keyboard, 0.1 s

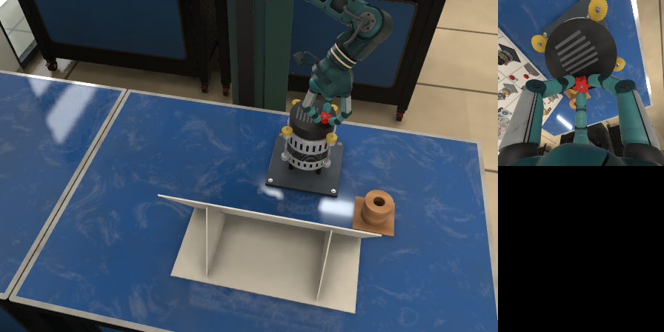R 172 769 770, 0 100 0, 96 0 29, 24, tips 0 -20 151, 19 11 152, -17 10 151. Base. Camera 981, -1 78 63, 100 1 0

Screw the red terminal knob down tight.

> q3 thumb 0 -2 0 index 3 2 1 middle -2 1 1
